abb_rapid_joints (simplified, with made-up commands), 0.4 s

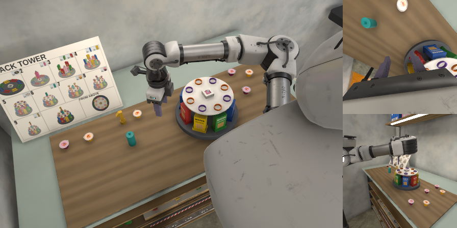R joints 44 99 -80 117 -78 95 26, 650 116 157, 0 0 -100, 75 -66 0, 52. Torso joints 603. Base. Camera 82 297 862, 58 -22 -78, -42 -91 -6
MoveAbsJ [43.6,98.8,-80.2,116.9,-77.8,94.8,25.6], v10, fine, tool0;
g_MoveTo 52.4;
Set_torso [602.9];
Set_base [0.0,0.0,0.0];

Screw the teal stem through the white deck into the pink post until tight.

MoveAbsJ [28.8,95.3,-84.6,111.3,-83.3,93.0,11.6], v300, fine, tool0;
